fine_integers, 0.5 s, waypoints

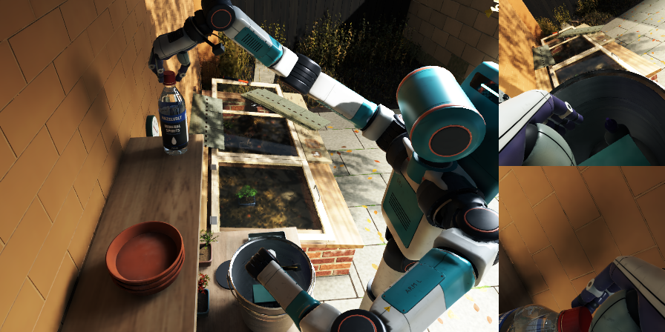R 680 -243 849, 25 -29 -92, 95 26 18, 30, tips 15 18 122, 22 63 123, 5 63 124, -12 56 120, -28 58 108. L 409 8 282, -18 5 -98, 0 100 5, 83, tips 15 0 123, 21 -97 121, 4 -99 123, -12 -99 120, -28 -98 100. Camera 532 610 1205, -6 -78 -62, -100 9 0
68037,-24256,84883,17089,21598,-1009,2963,1522,1837,12229,2156,6266,12279,457,6334,12351,-1234,5597,11981,-2789,5819,10768,40921,786,28224,137,-29644,-766,8297,1489,-1,12269,2118,-9661,12109,404,-9935,12325,-1238,-9857,11957,-2804,-9787,10044

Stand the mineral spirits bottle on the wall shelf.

68128,-24251,84527,17127,21608,-1055,4266,1564,1313,12166,2176,7368,12296,423,7482,12247,-1235,6651,11981,-2738,6662,10784,41019,710,20913,134,-29658,-753,8481,1494,256,12242,2120,-9760,12116,404,-9798,12324,-1244,-9840,11953,-2814,-9615,10097
